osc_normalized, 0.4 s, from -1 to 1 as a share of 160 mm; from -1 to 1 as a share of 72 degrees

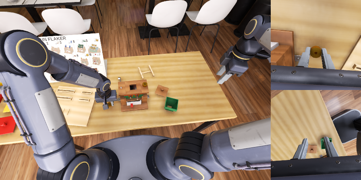R 343 -419 298, -1 0 -100, -92 39 1, 40. L 391 111 48, 0 0 -100, 0 100 0, 28. Base. Camera 42 -9 733, 53 -6 -84, -11 -99 0

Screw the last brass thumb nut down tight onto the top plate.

[-0.003, 0.002, 0.002, 0.000, 0.000, 0.000, 0.27, 0.040, -0.069, 0.499, 0.000, 0.001, 0.063, 0.99, 0.000, 0.000, 0.000]
